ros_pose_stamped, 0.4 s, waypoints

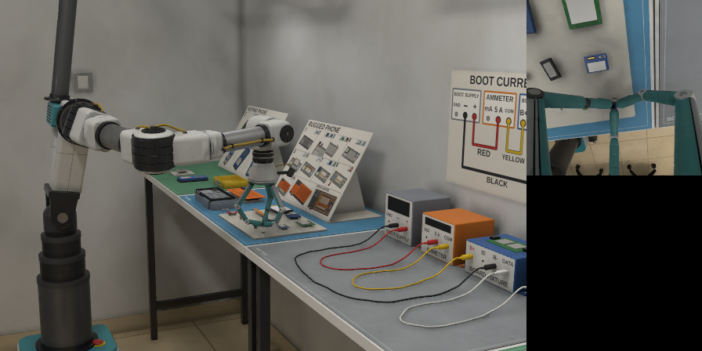R 497 -459 7, 0 0 -100, -64 -77 0, 8, tips 0 -11 167, 9 5 167, -9 5 166. Base. Camera -232 -2102 518, 40 90 -19, 91 -41 0
pose: {position: {x: 0.4969, y: -0.4594, z: 0.0067}, orientation: {x: 0.941, y: -0.338, z: -0.001, w: 0.001}}
gripper: {position: 0.0084}
thumb: {thumb_x: 0.0000, thumb_y: -0.0107, thumb_z: 0.1665}
index: {index_x: 0.0092, index_y: 0.0053, index_z: 0.1672}
middle: {middle_x: -0.0091, middle_y: 0.0053, middle_z: 0.1665}
base: {forward: 0.0000, left: 0.0000, turn_left: 0.000}

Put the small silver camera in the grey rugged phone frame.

pose: {position: {x: 0.4969, y: -0.4601, z: 0.0171}, orientation: {x: 0.941, y: -0.338, z: -0.001, w: 0.001}}
gripper: {position: 0.0000}
thumb: {thumb_x: 0.0000, thumb_y: -0.0095, thumb_z: 0.1660}
index: {index_x: 0.0065, index_y: 0.0042, index_z: 0.1660}
middle: {middle_x: -0.0072, middle_y: 0.0043, middle_z: 0.1653}
base: {forward: 0.0000, left: -0.0002, turn_left: 0.000}
